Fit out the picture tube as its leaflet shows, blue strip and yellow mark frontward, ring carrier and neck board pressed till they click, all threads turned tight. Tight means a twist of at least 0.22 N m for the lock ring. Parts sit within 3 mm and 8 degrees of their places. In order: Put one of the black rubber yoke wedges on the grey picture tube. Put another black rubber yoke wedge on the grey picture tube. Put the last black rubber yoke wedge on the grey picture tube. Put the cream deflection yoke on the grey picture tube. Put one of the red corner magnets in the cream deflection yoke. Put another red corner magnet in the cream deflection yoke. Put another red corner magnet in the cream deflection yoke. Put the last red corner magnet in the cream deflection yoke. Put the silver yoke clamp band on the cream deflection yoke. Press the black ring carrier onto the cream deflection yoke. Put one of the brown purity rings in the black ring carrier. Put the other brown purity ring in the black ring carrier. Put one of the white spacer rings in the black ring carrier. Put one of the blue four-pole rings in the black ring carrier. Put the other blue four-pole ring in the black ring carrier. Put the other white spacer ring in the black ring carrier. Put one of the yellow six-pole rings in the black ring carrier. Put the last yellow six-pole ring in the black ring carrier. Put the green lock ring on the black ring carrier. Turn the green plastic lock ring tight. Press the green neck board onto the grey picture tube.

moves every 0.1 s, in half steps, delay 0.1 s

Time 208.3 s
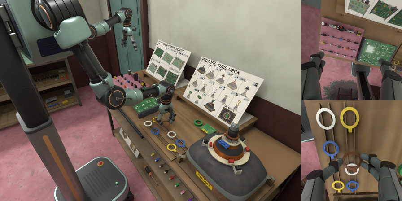C534 R514673449500600500585500553041t500471645i512528647m488529647e454594401 L453602587500600500569500428126t500575645i512426647m488426647e397560533

R542416445500530500500
R545426440500530502500
R550426433500530502500
R550428435500530500500
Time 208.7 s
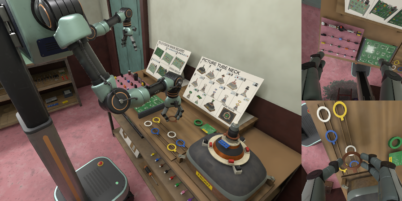C534 R523656438500600500594500534041t500471645i512528647m488529647e460591388 L453602587500600500569500428126t500575645i512426647m488426647e397560533

R549430436500530500500
R549428436500530500500
R549428436500528500500
R550426435500530500500
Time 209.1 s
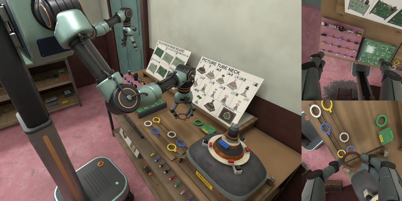C534 R535639423501600500599499511041t500471645i512528647m488529647e473579371 L454602587500600500569500428126t500575645i512426647m488426647e397560533

R550428435500530500500
R550430435500530500500
R550430435500530500500
R549430436500528500500
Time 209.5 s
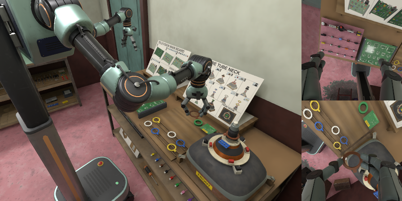C534 R545627411500600500600500491041t500471645i512528647m488529647e480568363 L454602587500600500569500428126t500575645i512426647m488426647e397560533

R550430435500528500500
R552434433500530500500
R552440431500530500500
R555444426500530500500
